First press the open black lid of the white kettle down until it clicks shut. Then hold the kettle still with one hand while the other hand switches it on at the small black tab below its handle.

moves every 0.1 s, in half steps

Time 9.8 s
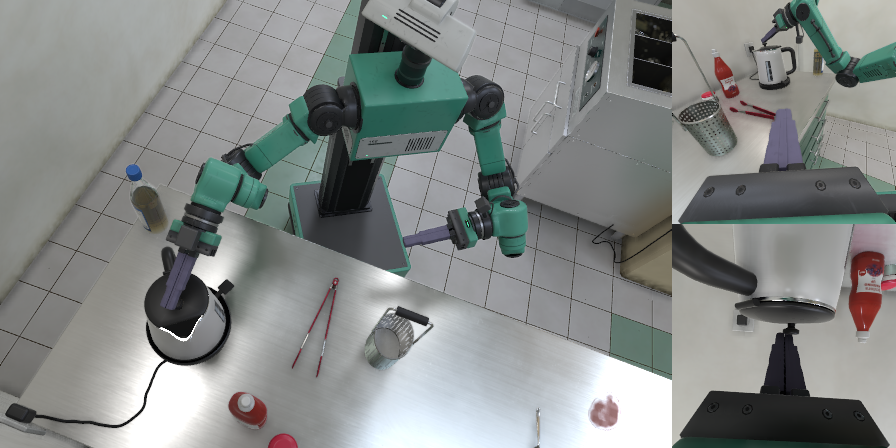C562 R455713314470541414594498466000e475748409 L568730360404520478478502598000e646764424

R499488521506500499540
R497476541507500497540
R495472571508500498526
R493480593513498499500
R489494600517498496500
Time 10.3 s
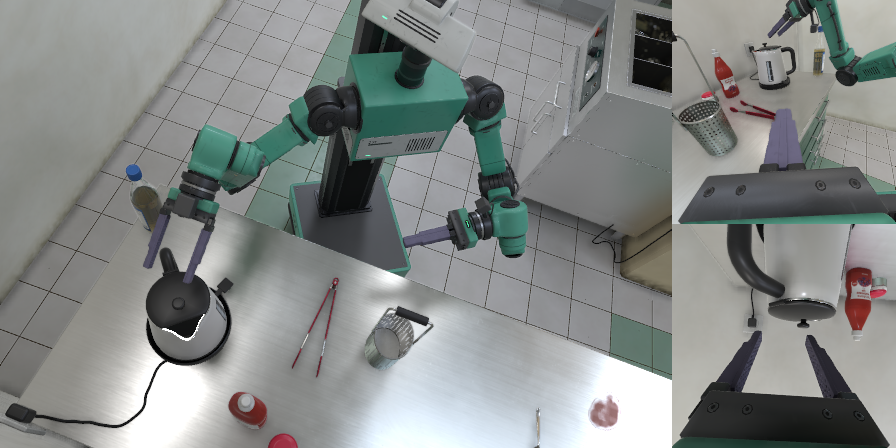C562 R453708330471549418594499467064e474746410 L568730360404520478478502598000e646764424

R485512597518500495500e494504517
R484540580517500496500e493518541
R484562559514500497500e498530556
R483572534512500496500e506536554
R486574515509500496500e515538540
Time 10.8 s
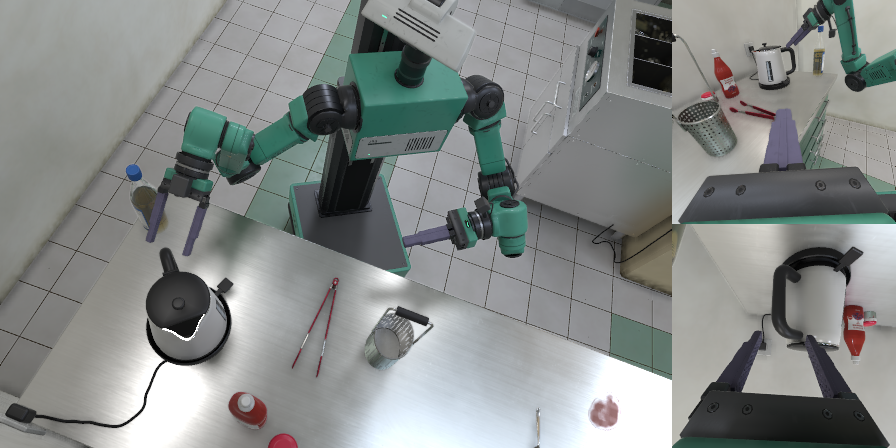C562 R448723346474560424594499467064e474753420 L568730360404520479478502598000e646764424

R489572502507500500500
R490568496504500500500
R490562494503500499500
R491556492503500499500
R494548491503500499500
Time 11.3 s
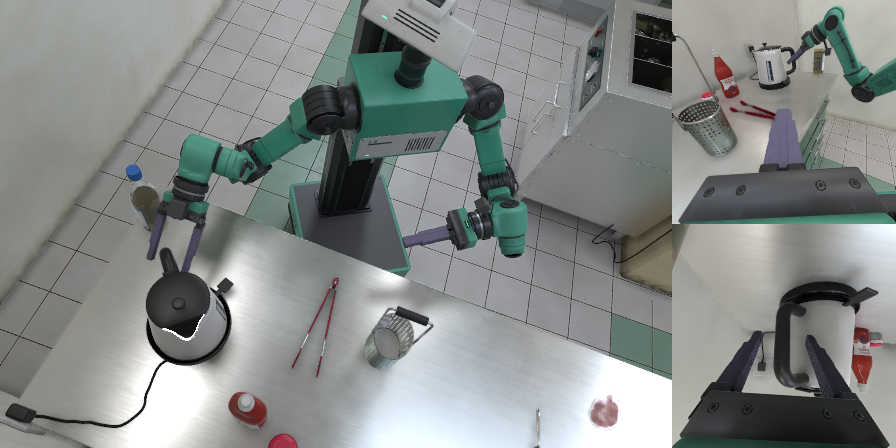C562 R445740344474562426595500467064e480762427 L568730360404520478478502598000e646764424

R495538492
R498520496
R499504502
hold
hold
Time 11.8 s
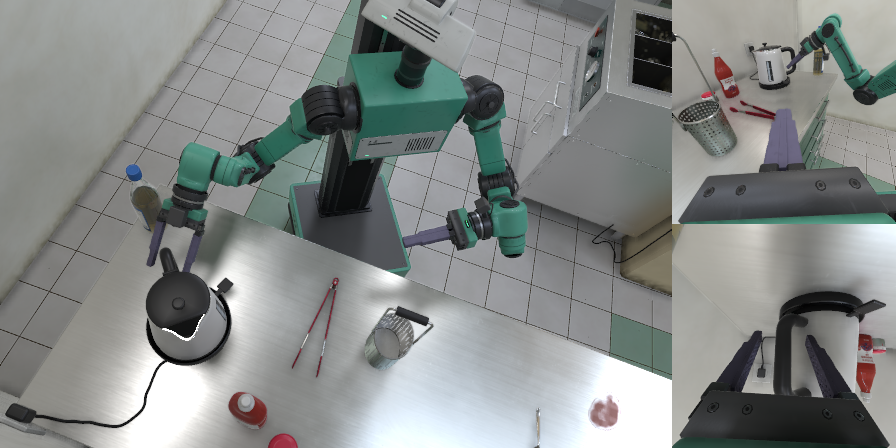C562 R445744343475563426595500467064e482764428 L568730360404520478478502598000e646764424

R503498502500500500460
R502498501500500500460
R501498503500500500460
R501498503500500500460
R503498502500500500472
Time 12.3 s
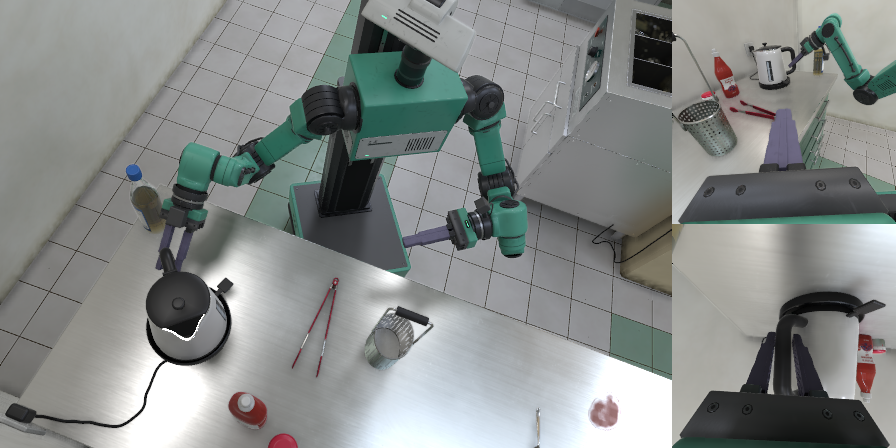C562 R445744343474563427594500467022e482764428 L568730360404520478478502598000e646764424

hold
hold
R502496501 Le525484502
Le550468503
L503498502e557462503
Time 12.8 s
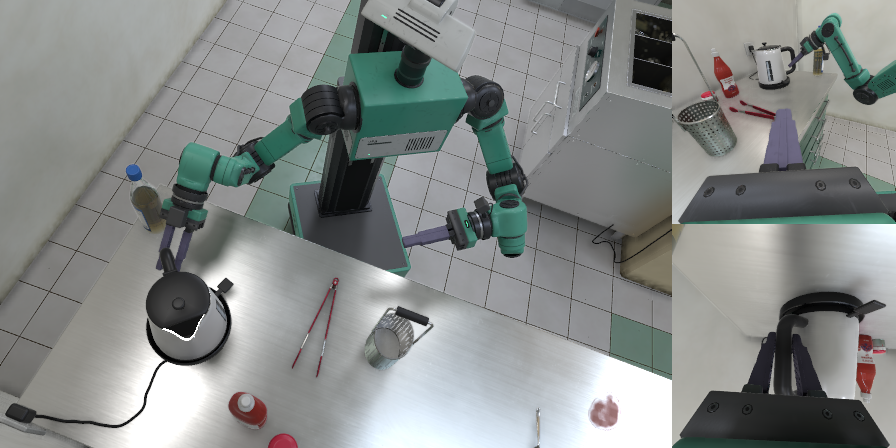C562 R445744343475563427595500467022e482764428 L568730360404520479478502598000e651761425

Le553460503
Le546458503
Le538460503
Re518510476
Re537518450
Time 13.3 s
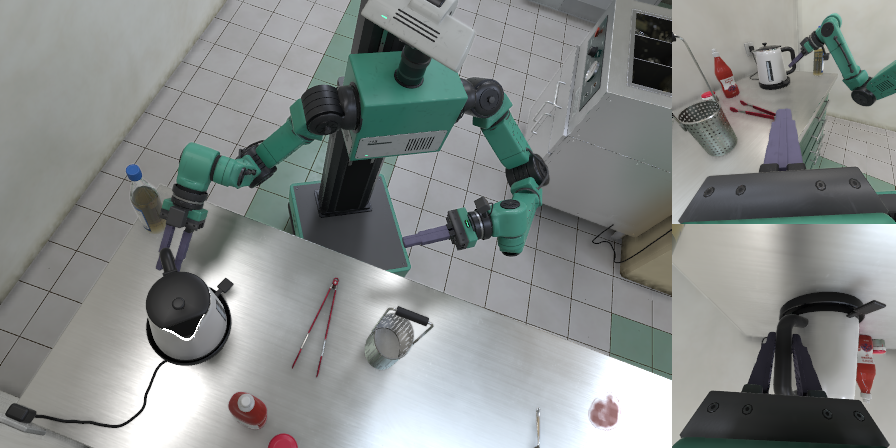C562 R445744343474563427595501468022e483765426 L568730360405520478478502598000e662751425

Re547516438
Re549510434
Re550504432
Re550498432
Re550492432
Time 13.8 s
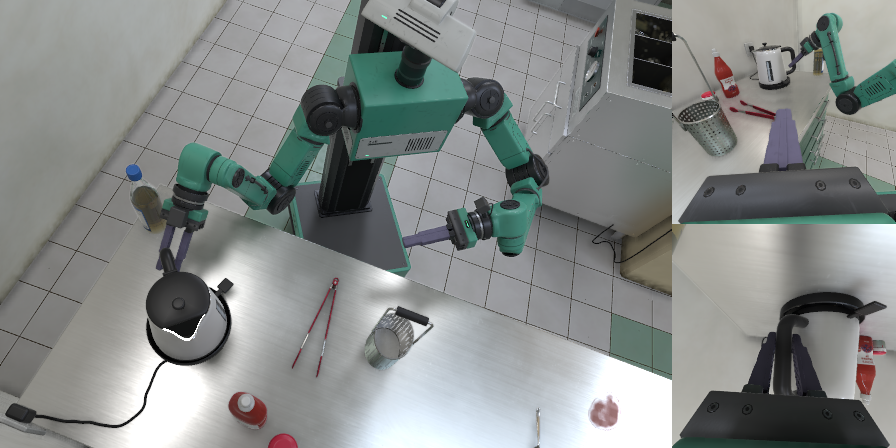C562 R445744343474563427595502467022e496767409 L568730360404520478478502598000e662751425

Re551484435
Re550478437
Re548472440
Re547466442
Re547460445
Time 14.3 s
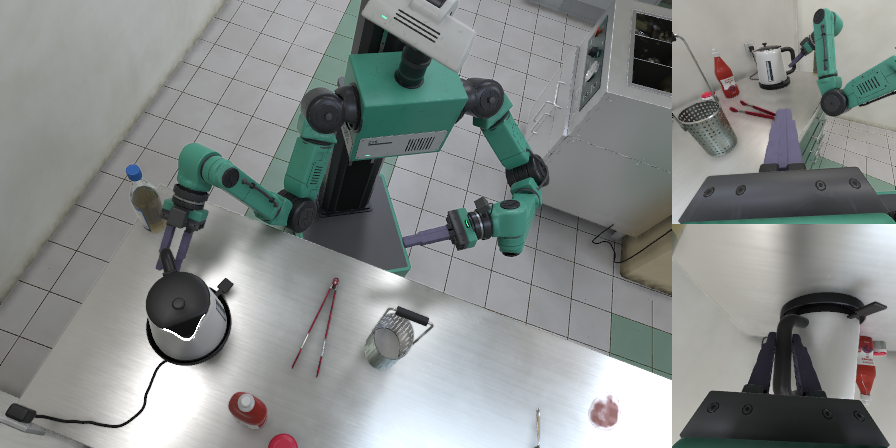C562 R445744343473563427595502467022e509761393 L568730360404520478478502598000e662751425

Re545454448
R508496503498504496500e542462460 L500500500
R516496505498514496500e540486483 L493504496
R523498508498522496500 L488506490
R531498508498530496500 L481508485
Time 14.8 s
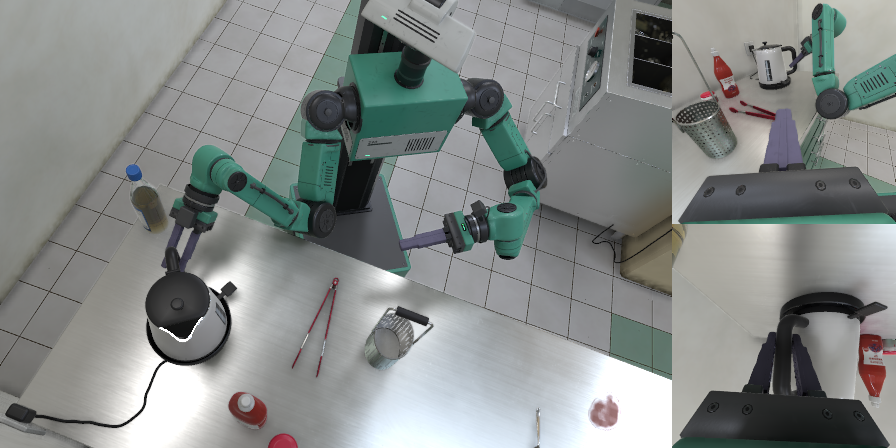C562 R447744344466563430591502458022e521756386 L566731358404520479479502598000e661752424

R533496507498534496500 L477512480
R536496507497536498500 L475514479502498501500
R537496505497536498500 L472514477
R537498505498536499500 L469514478
R536498504498536499500 L463514476501498498500
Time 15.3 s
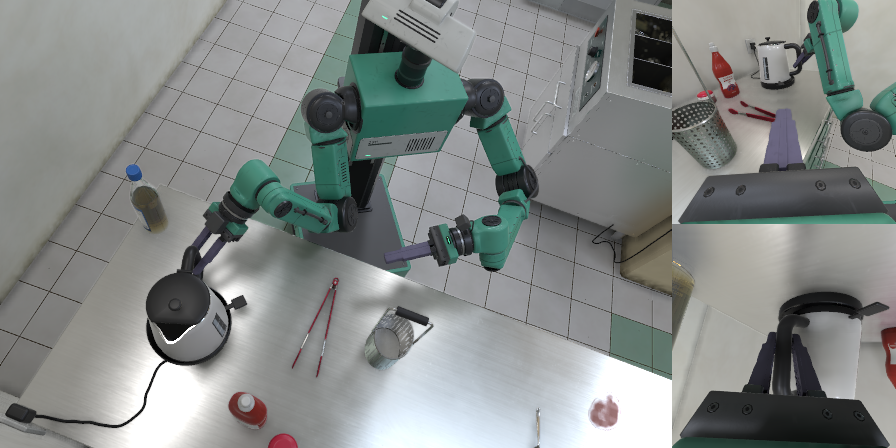C562 R457744346442563448568502427022e535760392 L557736351405520478478501598000e654753418

R537498502497536498500 L459516471503498499500
R538498503497534498500e519510522 L451518469502496501500
R541498507497532498500e507512519 L439524466502494501500
R538496519495524497500e511508516 L426522464500494500500
R530496531496512495500e512508515 L416520465500492500500
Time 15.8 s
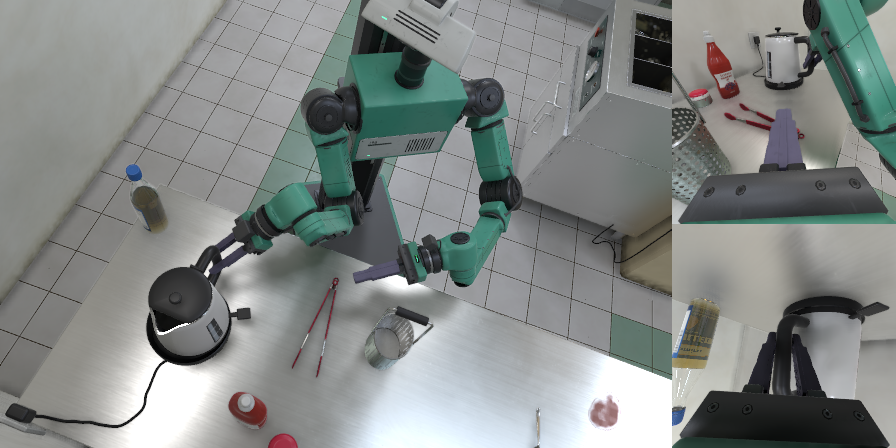C562 R466744348429562467543501410022e541763398 L540742341405521476475499597000e642753410

R525494539497502498500e499516521 L409516475500488500500
R523496550e493520522 L405508489500486500500
R516500549504496498500e496512517 L403496507500482500500
R499502531502488497500 L402488520498480499500
R482504510498480496500 L399488524498478499500
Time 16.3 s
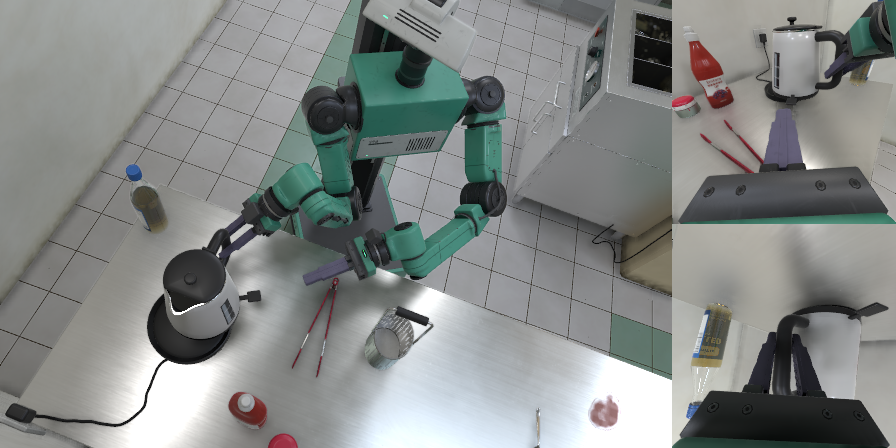C562 R469743356432562461550501413022e541767403 L513743341410521462461499592000e627748403

R473506502499478497500 L398494522498480499500
R467506496499476497500 L399506514498484499500
R463506495500472496500e481488474 L406522499500488500500
R467506496499474497500e484486473 L424528489500490500500e423488505
R481506497498486496500e489492484 L446528484e443480504
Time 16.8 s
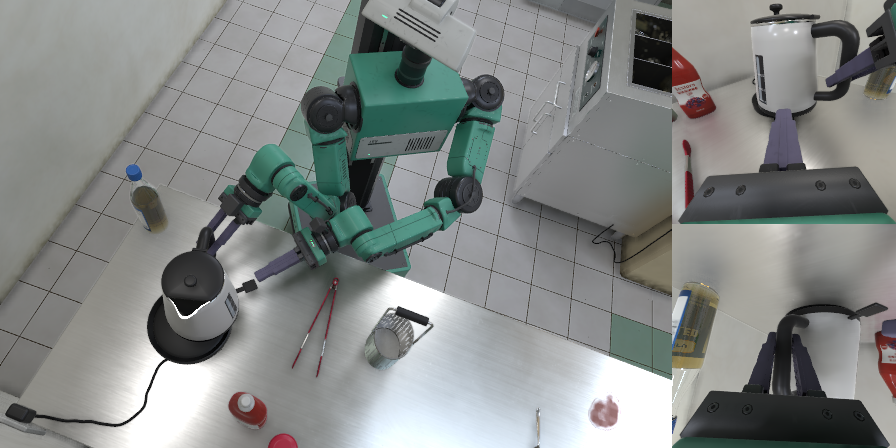C562 R461743356444562445570501429022e536765399 L489747342415521451450500587000e607741399

R491504499 L470520488
L488510492
hold
hold
L501498503
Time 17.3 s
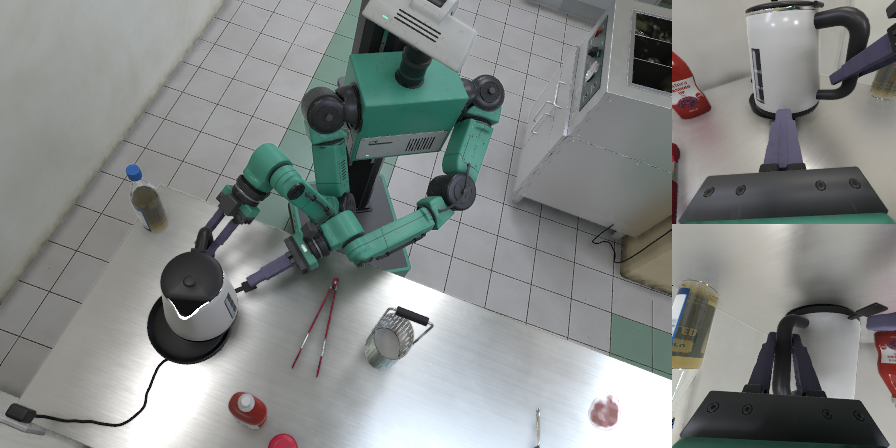C562 R461743356444562445570502429022e535765398 L486749340415521451450500587000e602739400

hold
hold
hold
hold
L497498501
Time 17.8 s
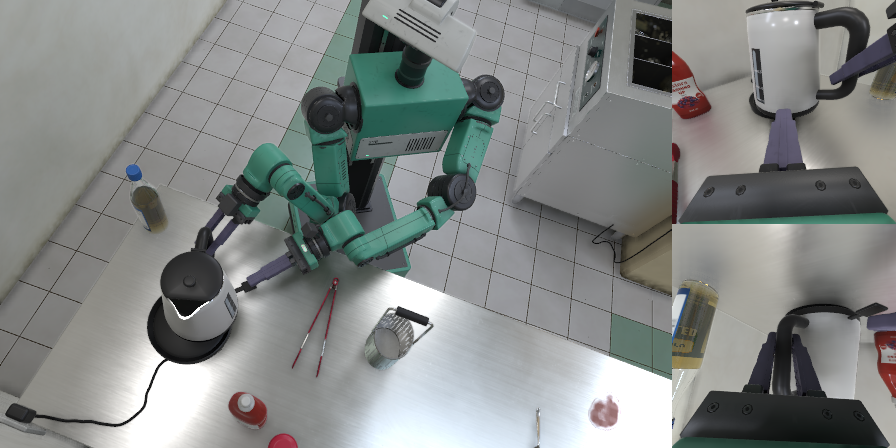C562 R461743356444562445570502429022e535765398 L486749340415521451450500587000e603739400

hold
hold
hold
R496500495
R494498487
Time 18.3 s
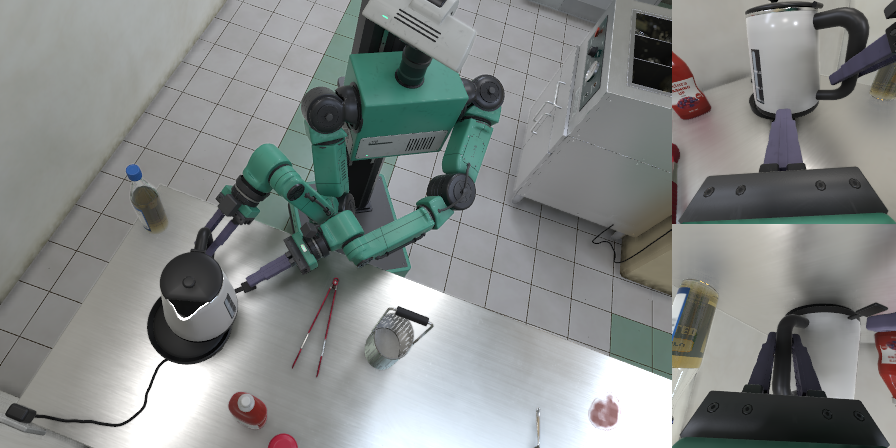C562 R461743355443563446570502429022e535765397 L486749340415521451450500587000e602739400

R491498477498502496500
R488498474
R488502474495500497500
R489504476
R496510481496500500500
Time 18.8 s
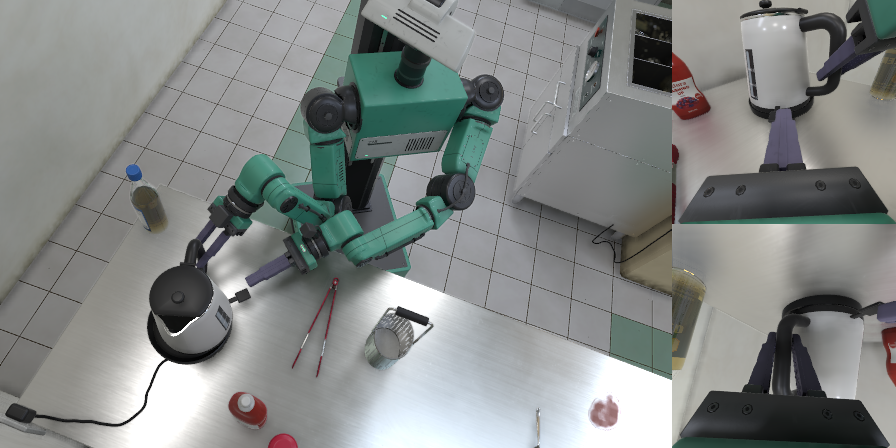C562 R457744349443562447569502428022e533763395 L486749340415521451450500587000e602739400

R496510488
hold
R500504500
hold
hold
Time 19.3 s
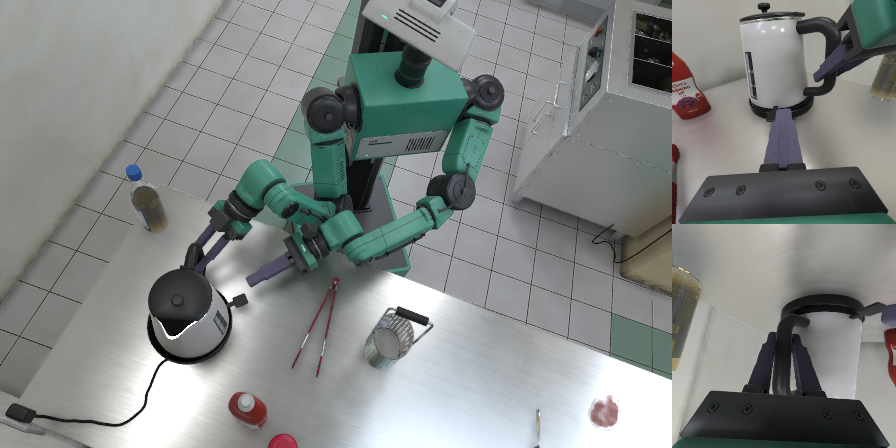C562 R457744348442561447569503427022e533764396 L486749340415521451450500587000e602739400

R500500500500500500500
hold
hold
hold
R502498501500500500500
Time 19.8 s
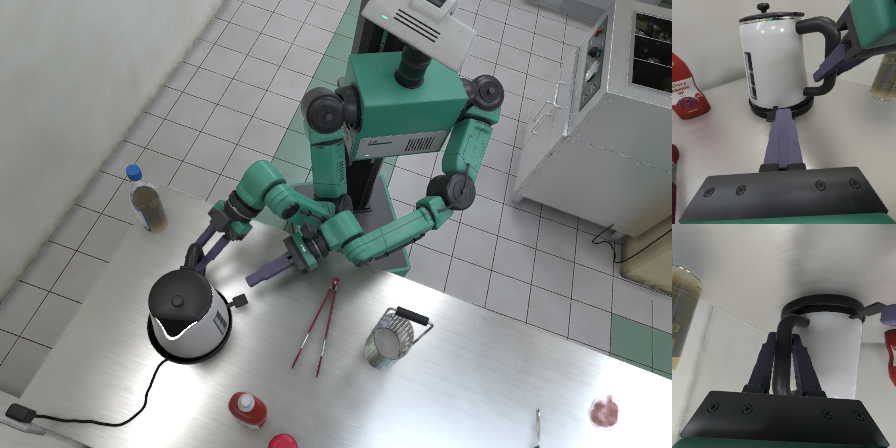C562 R457744347441562447569503427022e533764396 L486749340415521451450500587000e602739400

hold
hold
hold
R501498503500500500522 L506498502
L528498497
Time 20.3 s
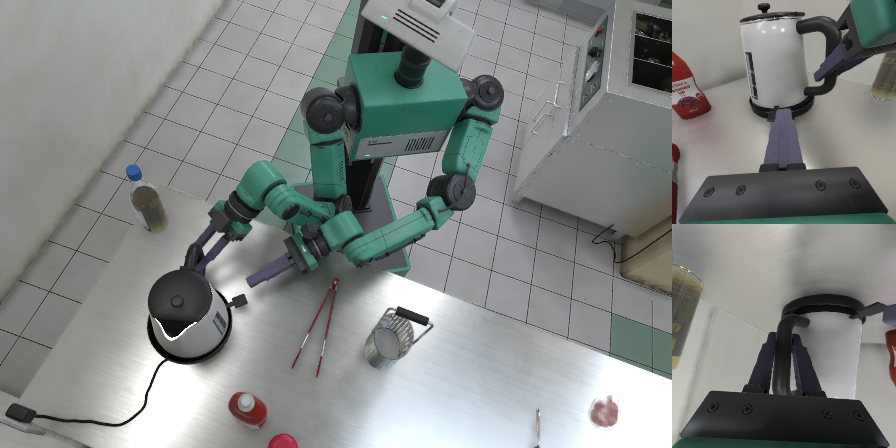C562 R457744347441562448568504427022e533764396 L487749340415521451450500587000e603739400

R503498502498498499500 L556498491
R511490509497498493500 L583498485
R519476519498496492500 L600496481
R526458526504488493500e493466462 L600496481
R528444527509480494500e494440442 L592496483
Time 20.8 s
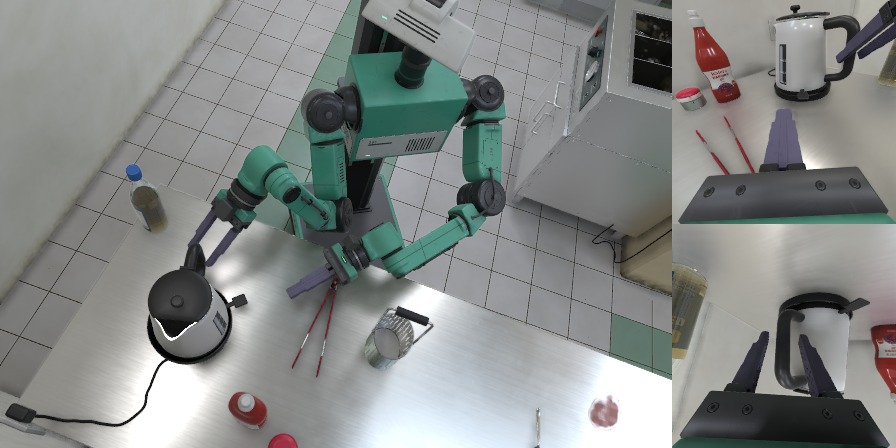C562 R461738351448565445573501432044e533760392 L510749334416521451450500586000e622741398

R524436525512474493500e500406426 L578498486
R520434520514470490500e521366423 L565498487
R516438515515466491500e533338438 L540496493
R516442512515464491500e526338462 L518496497
R514442511514466493500e514352485 L506498502e501506503
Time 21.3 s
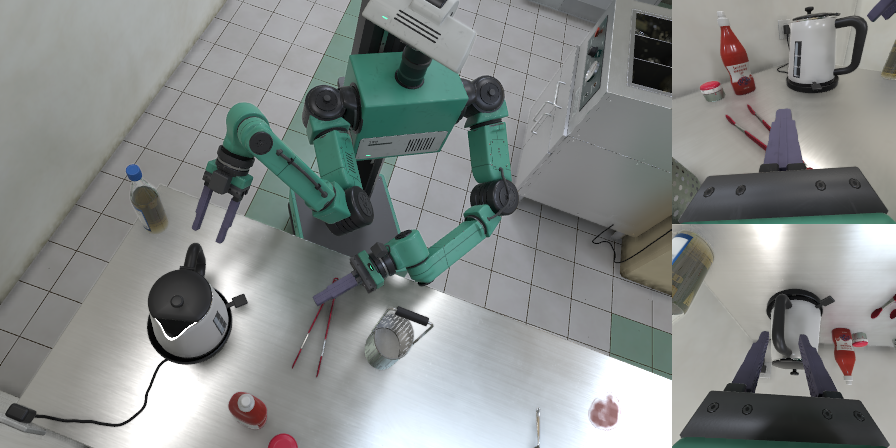C562 R466722355472576442590501457044e537724375 L522749331415521451450500587000e632744401

R511444509514466493500e503366502
R504450505513466494500e491388511
R499456502512466496500e482404517
R493462496513466499500e475418520
R485470490512466500500e470430521
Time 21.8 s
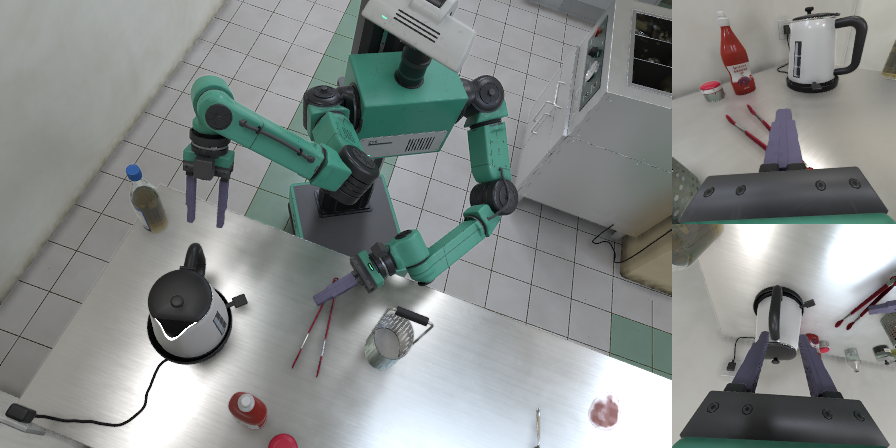C562 R466710355494585447599500489044e533694378 L522749331415521451450500587000e632745401

R477480483508464503500e463442521
R470486476506464506500e460452522
R461496468504466509500e457462520 L501498503
R455508462501466513500e451470516
R446518454499466516500e448480514
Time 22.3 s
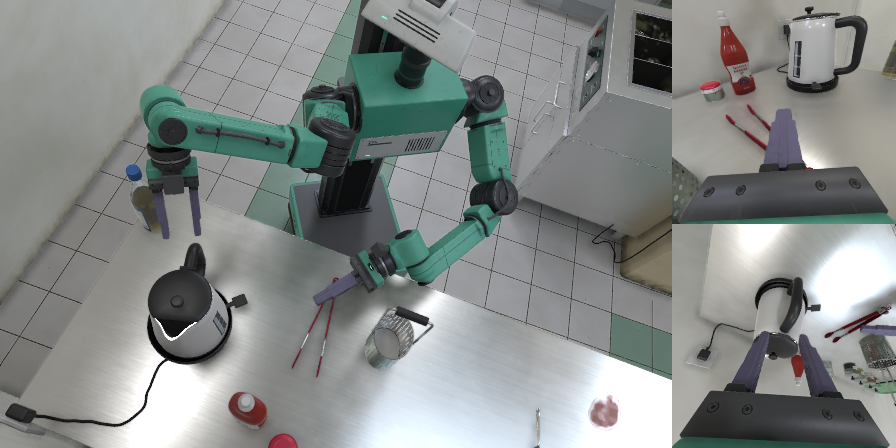C562 R455710346506588452597507524044e521681384 L522749331415521451450500587000e632745401

R439526447497468519500e441498507
R434536444494470520500
R431546441492470521500
R433558441490470522500
R440568442492472521500
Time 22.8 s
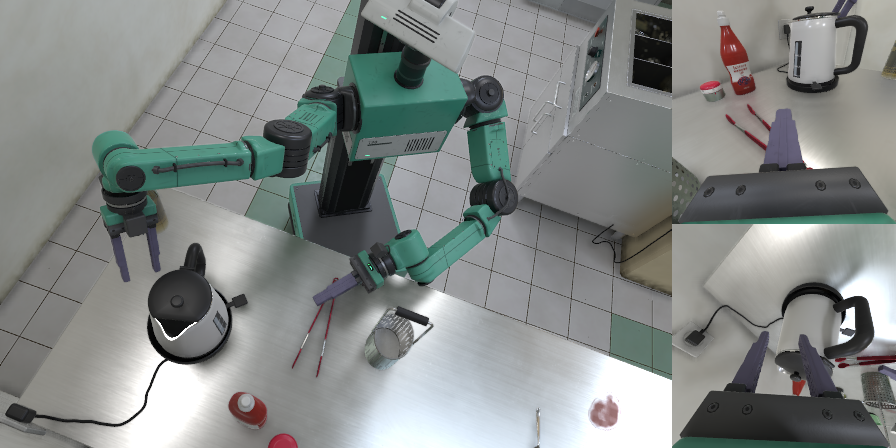C562 R438723330505586450582525551044e503685385 L522749331415521451450500586000e632745401

R449578450493476519500
R459584460492480516500
R473572471494488513500
R486552484497494508500
R495526497
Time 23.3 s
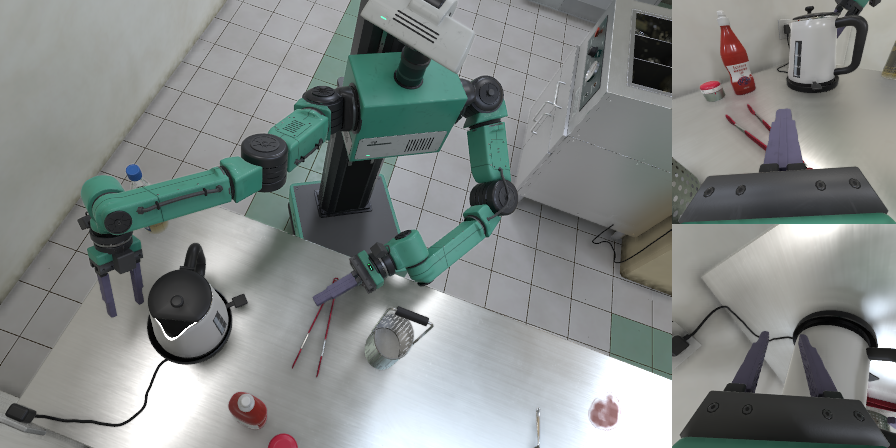C562 R430740321503585447571535561044e493697384 L522749331415521451450500587000e632745401

R501508503499500502500
hold
hold
R501498503
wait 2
L502496504
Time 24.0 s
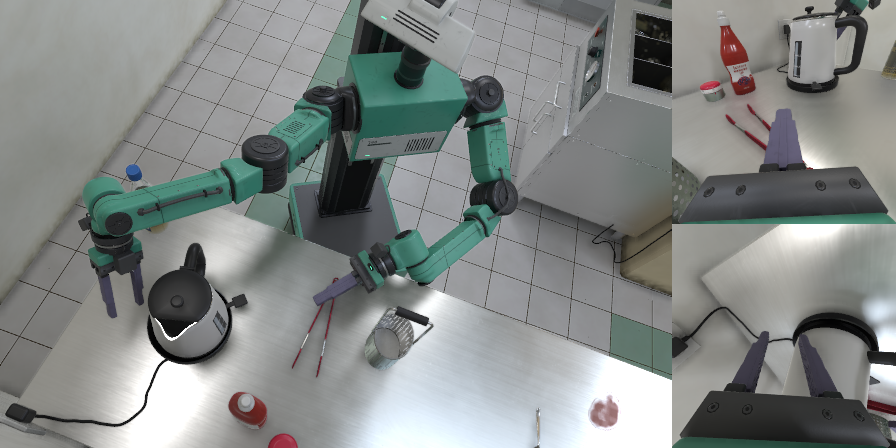C562 R429741321503585447571536561044e493697383 L522749331415521451450500587000e632745401

hold
hold
hold
R503518499499498502460
R502542497499496502460
R500556496499494502465
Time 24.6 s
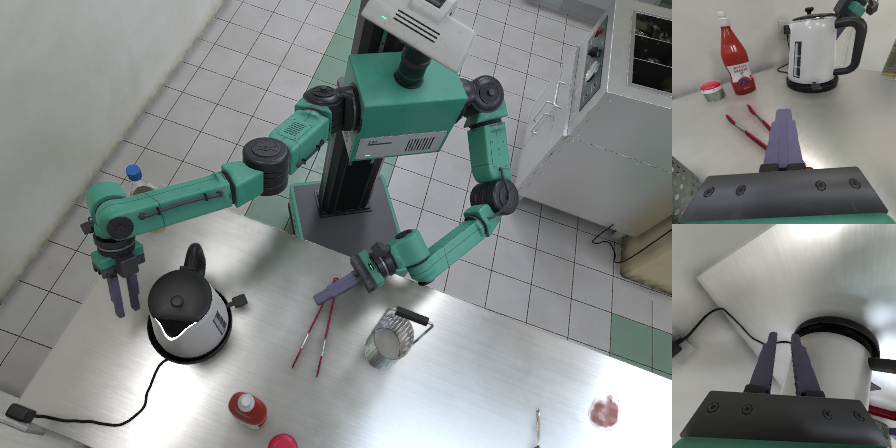C562 R429746320503584446570537562005e493700382 L523749331415521451450500586000e632745401

R500558496498494503500
R503552499
R509542501
R518526502
R527514503
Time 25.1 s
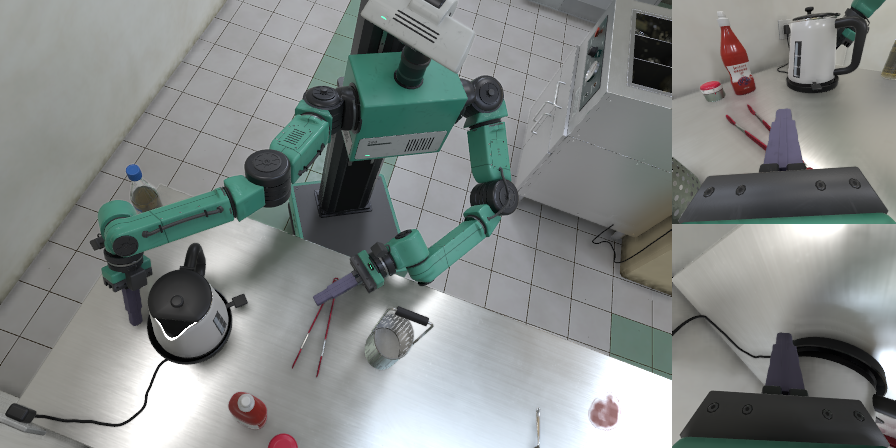C562 R431759319503584446567538563000e496705380 L522749331415521451450500587000e632745401

R532504502
R534498503e533490490
R538498500
R539498501
R537498502
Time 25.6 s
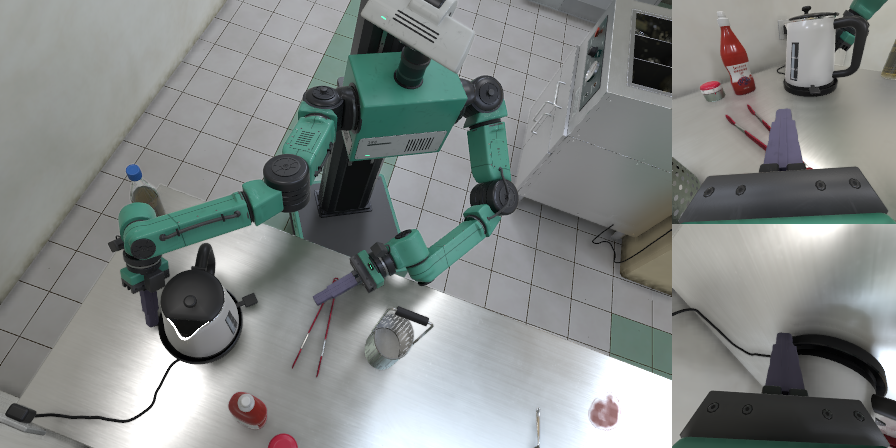C562 R439760319503584445568539563000e505703376 L522749331415521451450500587000e632745401

R532498502
R521498501
hold
hold
hold
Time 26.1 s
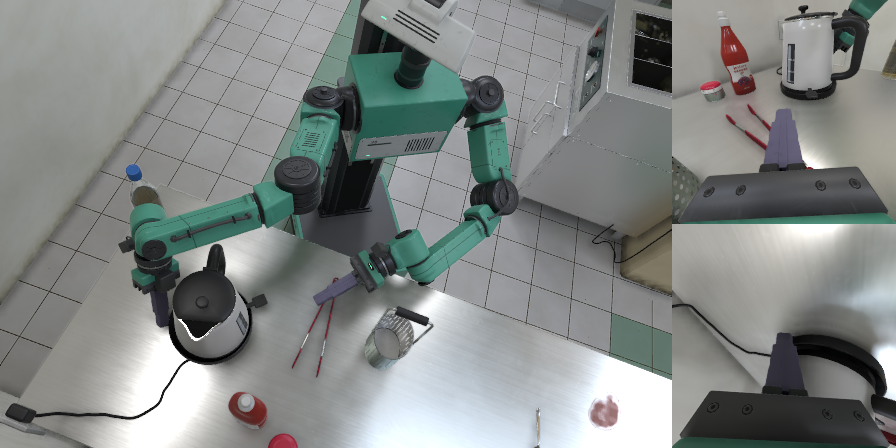C562 R443760319503584446567538563000e510703376 L522749331415521451450500586000e632745401

R498466503
R496432507501502498500
R498410515501504498500
R503402521502506497500e498456515
R512404529504512493500
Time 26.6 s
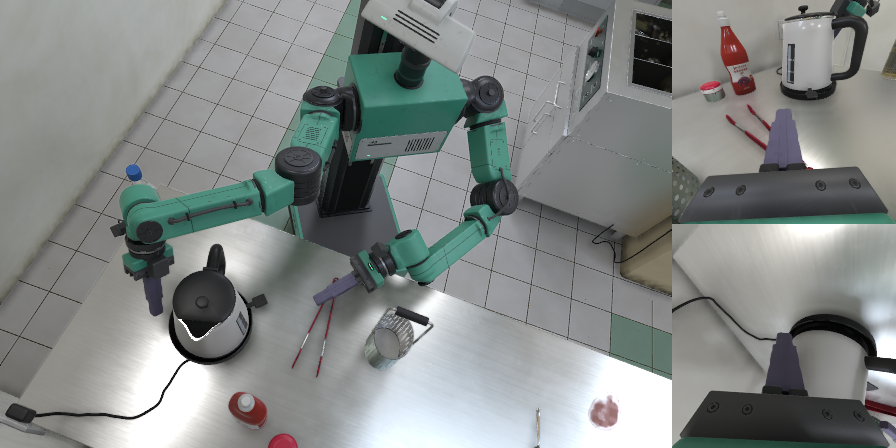C562 R443743322503585447570536562000e509695378 L522749331415521451450500587000e632745401

R520410536505516489500
R525422542505516489500
R526440541506514490500
R519466526504508493500
R508488510
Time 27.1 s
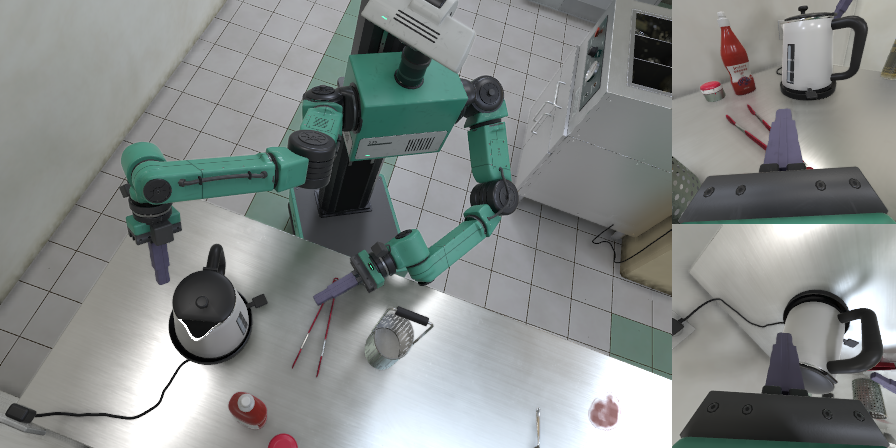C562 R448725330504587450580528554000e514687381 L522749331415521451450500587000e632745401

hold
hold
hold
hold
hold
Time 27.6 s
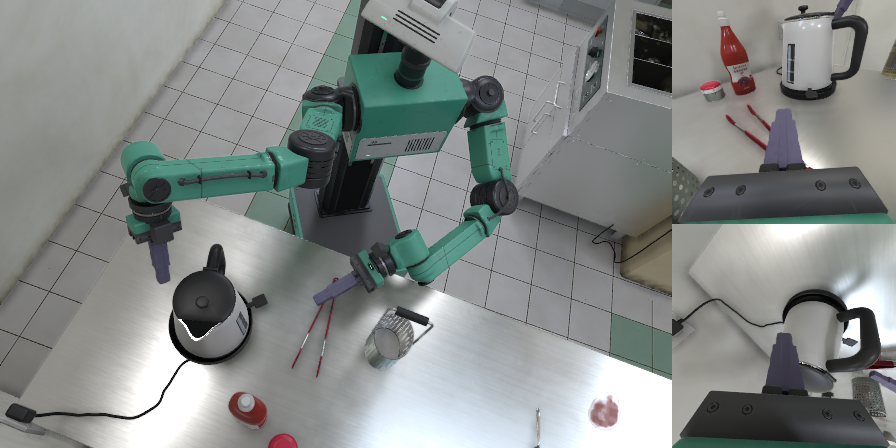C562 R448725331504587450580527554000e514687381 L522749331415521451450500587000e632745401

hold
R503498502
hold
hold
hold
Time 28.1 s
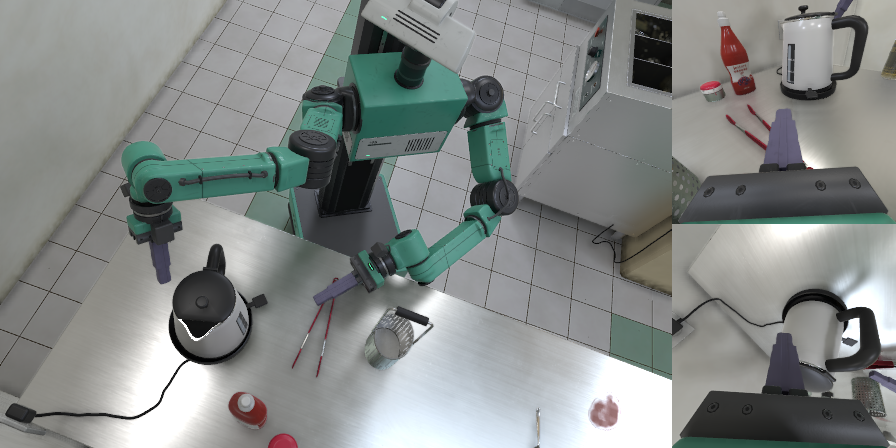C562 R449725331504587450580527554000e514687381 L522749331415521451450500587000e632745401

R510482518500506496540 L477492509502496497500
R522468536501514491540 L453488518503492495500
R537464554500520486540 L438486522504488493500
R549468565495522478524e542470515 L433486519505486492500
R553488565490518475500 L439488511504486493500
